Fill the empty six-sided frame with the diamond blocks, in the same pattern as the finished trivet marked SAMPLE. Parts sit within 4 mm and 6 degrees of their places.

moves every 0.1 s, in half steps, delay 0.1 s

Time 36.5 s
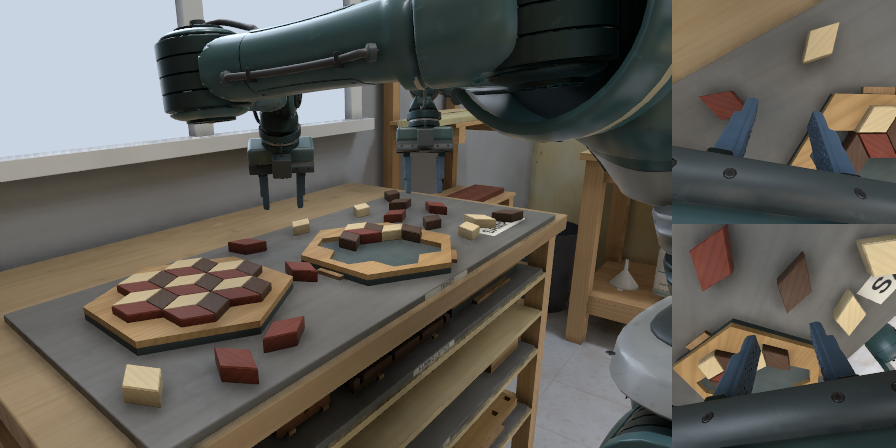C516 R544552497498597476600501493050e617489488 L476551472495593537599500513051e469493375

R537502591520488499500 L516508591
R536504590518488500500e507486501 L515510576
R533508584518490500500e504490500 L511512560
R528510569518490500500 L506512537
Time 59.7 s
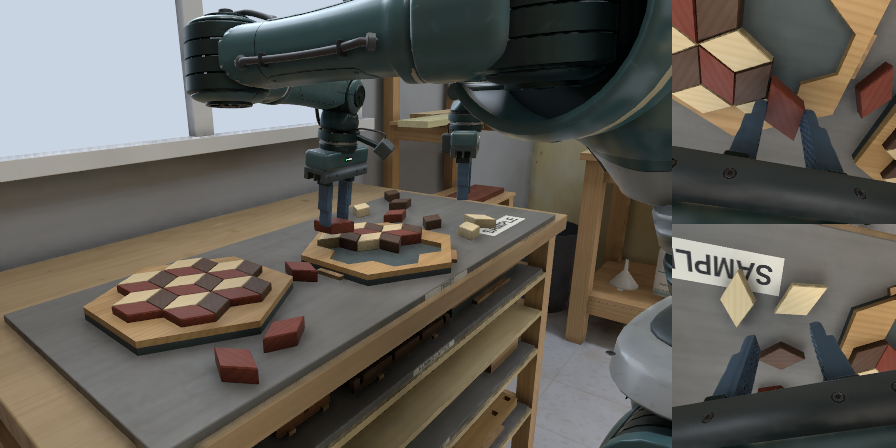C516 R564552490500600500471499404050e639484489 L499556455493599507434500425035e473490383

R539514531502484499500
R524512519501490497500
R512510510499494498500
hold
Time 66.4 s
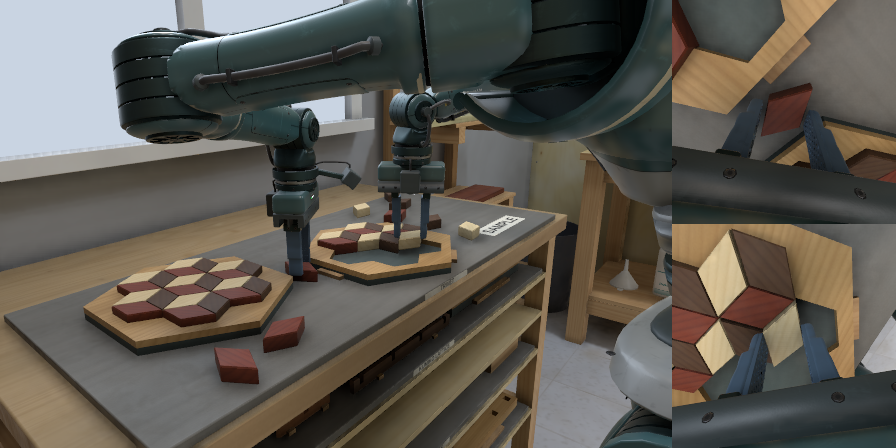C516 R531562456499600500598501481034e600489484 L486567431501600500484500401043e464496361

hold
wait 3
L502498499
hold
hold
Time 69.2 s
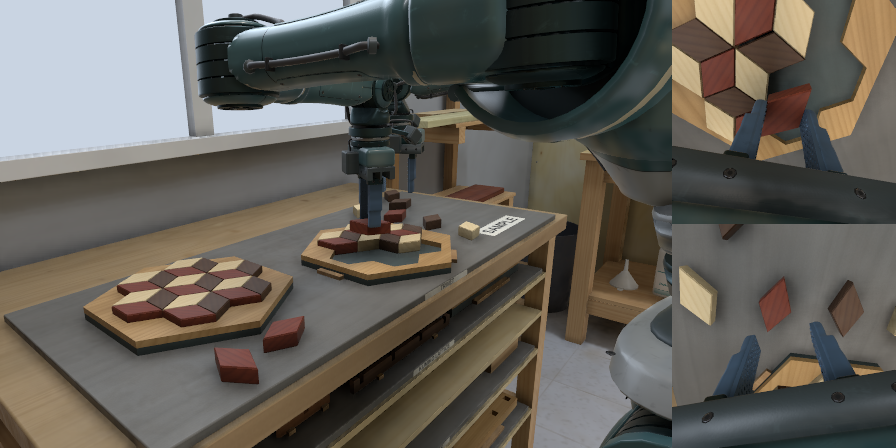C516 R531554509501600499594499467050e602487484 L516555450500600499527499404035e475490386

R499510514 L510508506
L504504503500498500500
hold
hold
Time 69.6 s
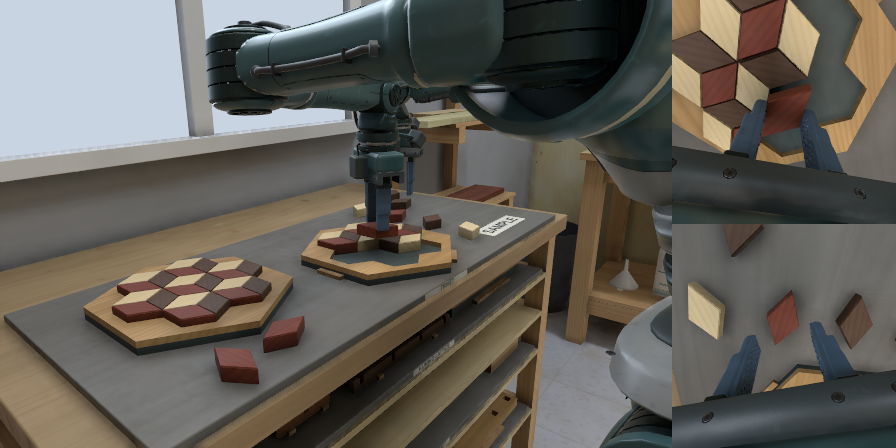C516 R531556511500600500594500467050e600488484 L518557451500600500532500405035e477492389

hold
R500510500500502500500 L499508498
R498522501 L501516497499500498500
R497532499 L502518499
R499536498 L500518500
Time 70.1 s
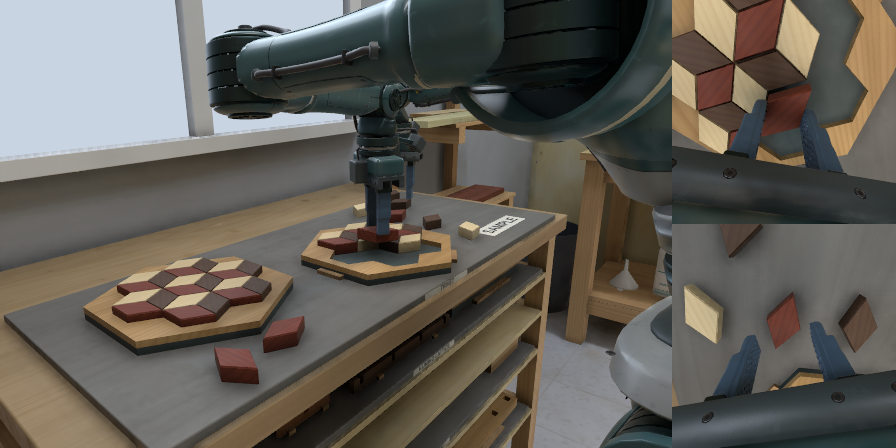C516 R531559511500600500594500466050e600489483 L518559451501600499532499405035e477493389

R500536500 L500518500
R500530500 L501516502
R499522498 L499512503
R500512500 L501510502
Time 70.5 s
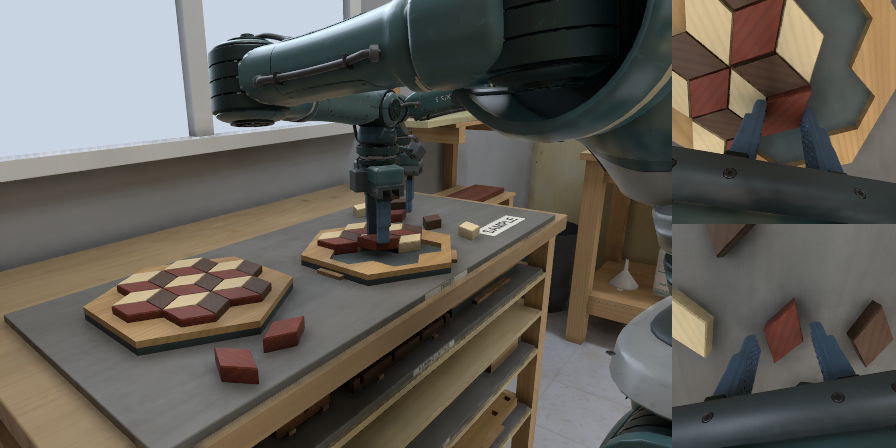C516 R531566511500600500594500466050e598493482 L518562451501600499532499405035e477495389

L500506500
hold
hold
hold
R500500500500500500460 L500500500500500500510
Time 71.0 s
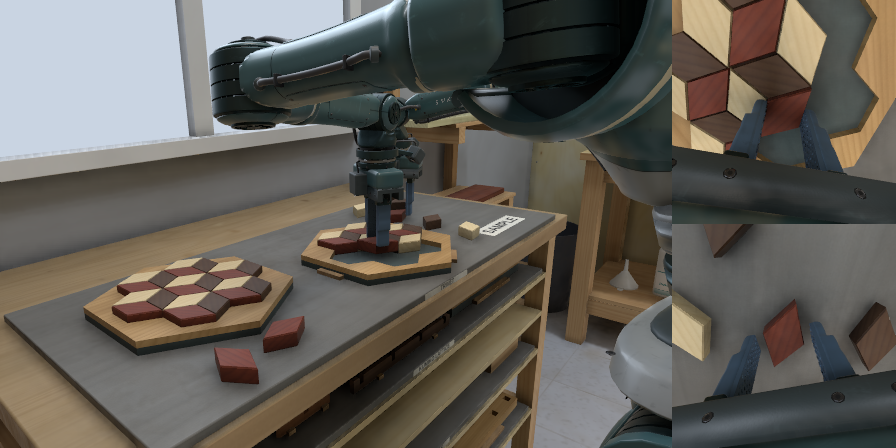C516 R531567511500600500594500466050e598494482 L518563451501600499532499405035e478496389

R500500500500500500460 L500500500500500500506
R500500500500500500460
R500500500500500500460
hold
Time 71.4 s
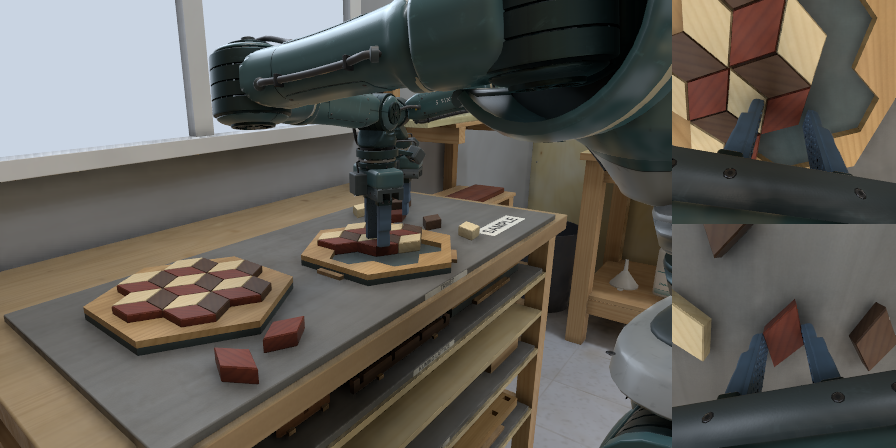C516 R531567511500600500594500466035e598494482 L518563451501600499532499405041e478496389

hold
R500494500 L500492500
R500482500 L500480500
R500466496500504500500 L502466495500498500500
R501456484500512500500 L501454484502496499500
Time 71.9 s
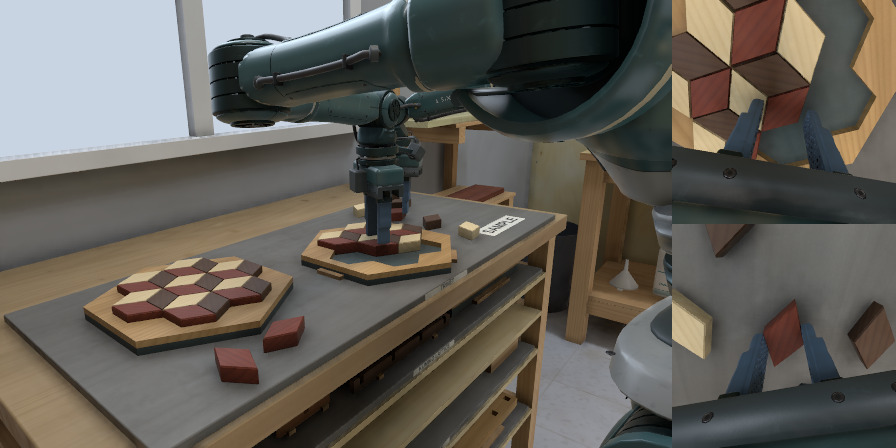C516 R531564511500600500594500465034e599492483 L518560451501600500532499405041e477494388

R501452463500520500500 L499448464503492496510
R504454439498528501500 L496452441502488495500
R504464418498534501500 L495462421502486492500
R507474406500536500500 L496474407502486492500
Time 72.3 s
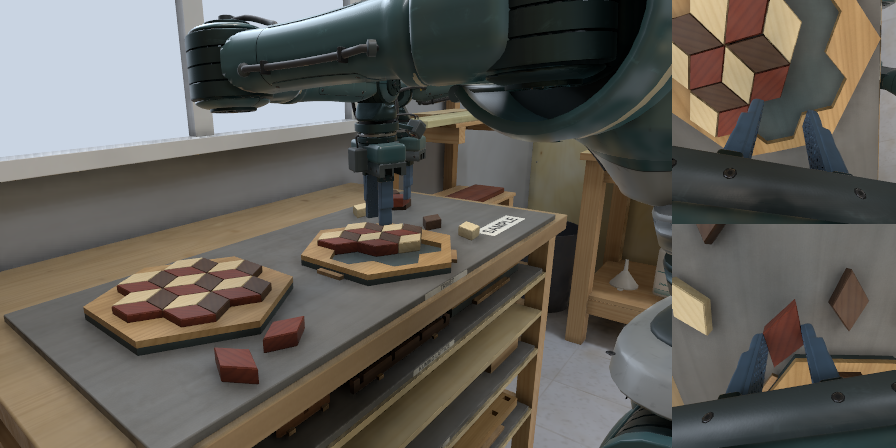C516 R531554501499600500586501450034e605486486 L518550441504600502539500408041e470490378

R506486400499536498500 L497486400503486494500
R506494395499534498500 L496496398503486494500
R506502395500534500500 L495504401502486492500
R506504395498536501500 L496510403502486492500
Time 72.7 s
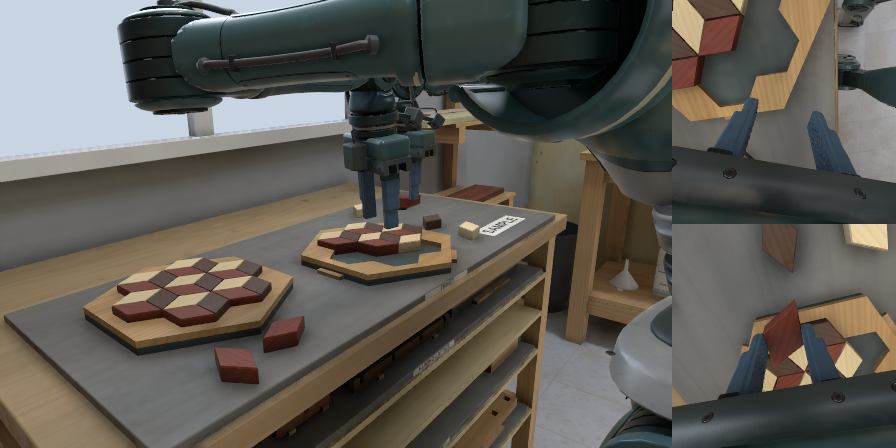C516 R532551482500600500573500431034e607484486 L517547423508600505547501412051e464490362

R503504399498536501500 L498512415503486494500e488498405
R503506403500536500500e476496493 L497514431502488495500
R504508414500534500500 L497514452502490495500
R504512430500532500500 L498514471502492495500
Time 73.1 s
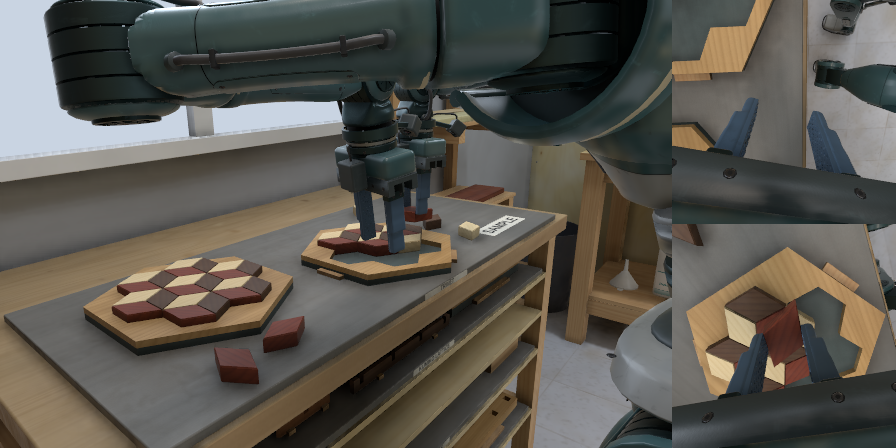C516 R533552459499600500552500414034e604484485 L516549404512599509556501417051e461490342

R503516451498526501500 L500510487
R501512472498518501500
R501510486500510500500
L499500498
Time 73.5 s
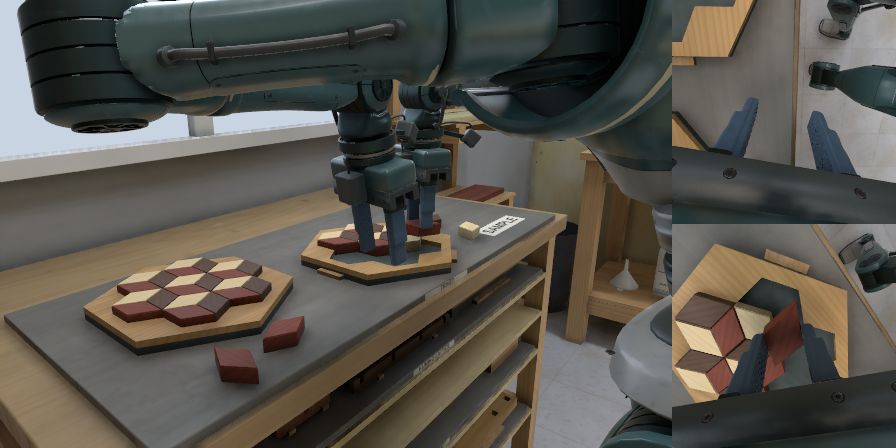C516 R534555447499600499533500406034e600485484 L516551400514598510559500419051e461491336

hold
L500500500
hold
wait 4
R502508499499500498500
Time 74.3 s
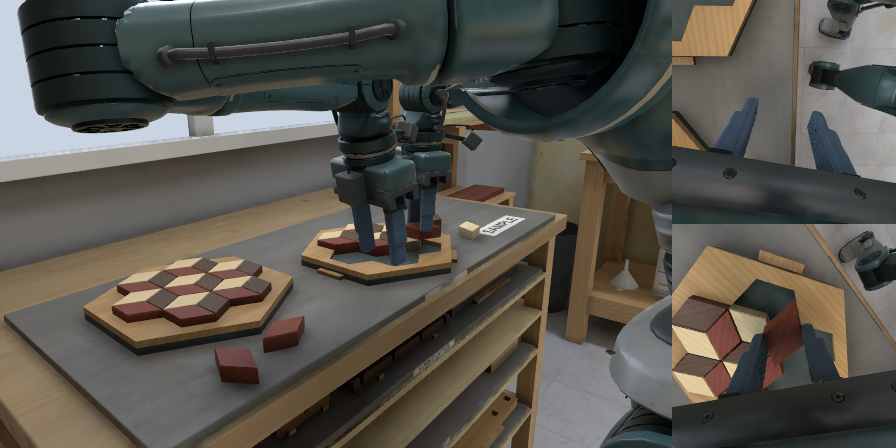C516 R534556447499600500533500405034e600485484 L516551400514598510559500419051e461491336

R504518498
R504520498
R500518500
R498518501
